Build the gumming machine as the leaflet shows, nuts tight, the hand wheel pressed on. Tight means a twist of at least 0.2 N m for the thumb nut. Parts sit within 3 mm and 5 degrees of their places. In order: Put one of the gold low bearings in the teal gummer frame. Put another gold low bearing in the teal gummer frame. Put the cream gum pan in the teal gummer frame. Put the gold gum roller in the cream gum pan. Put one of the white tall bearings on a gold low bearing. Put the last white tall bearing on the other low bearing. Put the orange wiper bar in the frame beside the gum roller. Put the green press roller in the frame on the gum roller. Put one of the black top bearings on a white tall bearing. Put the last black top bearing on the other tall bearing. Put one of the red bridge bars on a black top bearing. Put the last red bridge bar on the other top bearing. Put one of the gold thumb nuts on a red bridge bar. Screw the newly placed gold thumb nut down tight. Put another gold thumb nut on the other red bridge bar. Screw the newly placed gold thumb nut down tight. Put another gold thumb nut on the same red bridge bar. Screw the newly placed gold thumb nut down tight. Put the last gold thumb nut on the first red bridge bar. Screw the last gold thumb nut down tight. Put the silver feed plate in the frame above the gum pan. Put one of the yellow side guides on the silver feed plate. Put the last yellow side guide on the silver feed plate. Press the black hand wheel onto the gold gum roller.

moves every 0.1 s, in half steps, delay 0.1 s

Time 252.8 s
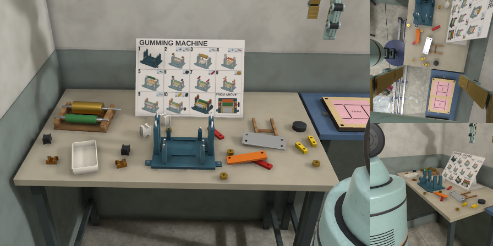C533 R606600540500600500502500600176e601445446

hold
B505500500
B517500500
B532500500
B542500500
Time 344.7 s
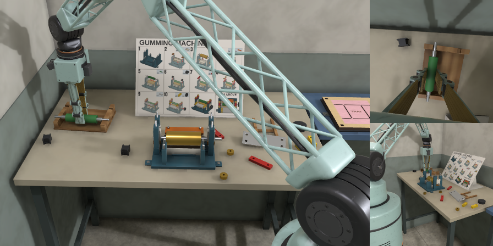C533 R406688553500600500510500600029e477545479

R537414485
R562400475498498500500
R585398465
R598406462496498498500
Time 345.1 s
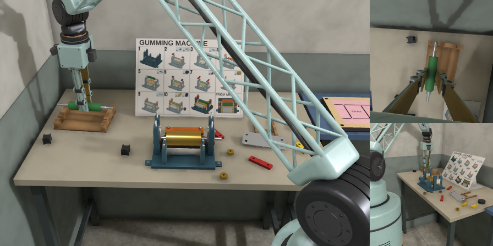C533 R414672550499600501509499600029e486530474

R610418457496498496500
R616432456496498496500
R618456454496498496500
R618478454496496496500
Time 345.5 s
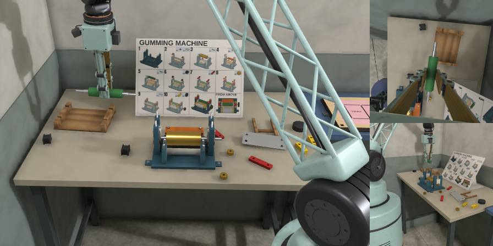C533 R438654541498600502508498600029e504507463

R618494454
R618498454497498494500
R618498454497498494500
R618498454496498496500
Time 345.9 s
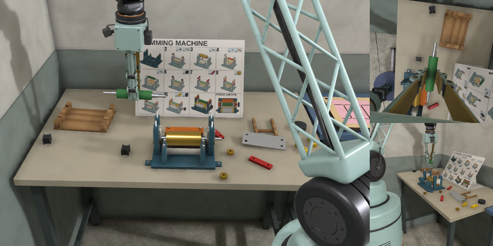C533 R464651531498600502505498600029e520493455

R618498454496496496500
R614500455
R600508460
R581518469496498496500
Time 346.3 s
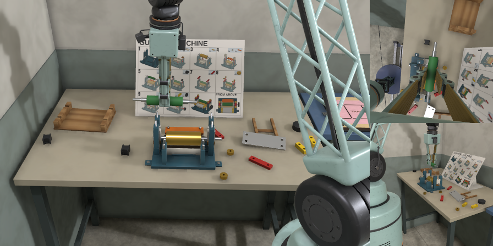C533 R489651521498600502503499600029e534484447

R552536480
R527550490
R508548497
R502532498
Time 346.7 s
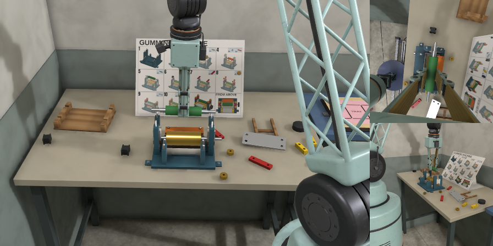C533 R502659516499600500502500600029e538484449

R500516500
R500508500
hold
R500500500
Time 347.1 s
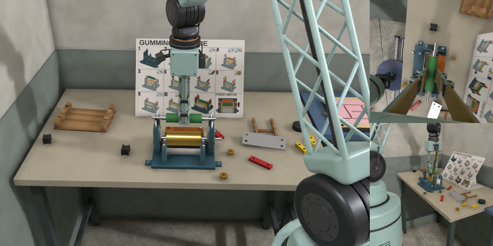C533 R502664516500600500502500600029e536486452

hold
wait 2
R502506498
R502514498
R500526500500500498500
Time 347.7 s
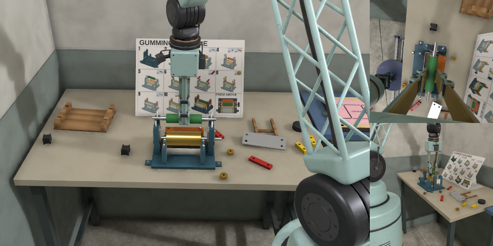C533 R502665516500600500502500600029e536486453

R498534502
R498528502
R502516500
R502510498
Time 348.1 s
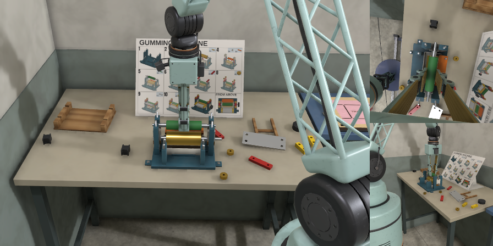C533 R502671516501600500502500600029e533490457

R500508500
R500506500
R500504500
R500502500
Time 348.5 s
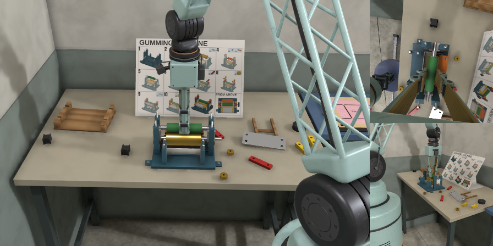C533 R502674516501600500502500600029e532491458

hold
hold
hold
R500502500500500500510
R500502500500500500509
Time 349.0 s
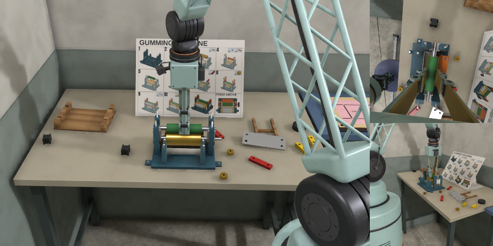C533 R502674516500600500502500600029e532491458

hold
hold
R500498500
R500494500
